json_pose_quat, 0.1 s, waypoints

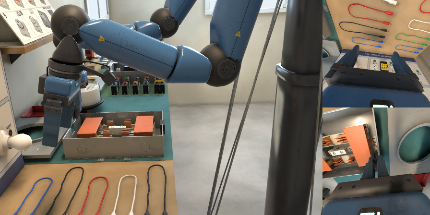R 588 -57 121, -1 0 -100, 100 1 -1, 13. L 526 306 202, 24 5 -97, -1 100 5, 94. Base. Camera 303 926 475, 0 -94 -35, -100 1 -3
{"right": {"position": [0.588, -0.057, 0.121], "rotation": [0.001, -0.704, -0.710, 0.003], "gripper": 0.013}, "left": {"position": [0.526, 0.306, 0.202], "rotation": [0.121, -0.001, 0.992, 0.025], "gripper": 0.094}, "base": [0.000, 0.000, 0.000]}

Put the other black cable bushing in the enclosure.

{"right": {"position": [0.598, -0.036, 0.115], "rotation": [0.002, -0.705, -0.709, -0.001], "gripper": 0.010}, "left": {"position": [0.526, 0.306, 0.203], "rotation": [0.120, -0.001, 0.992, 0.023]}}
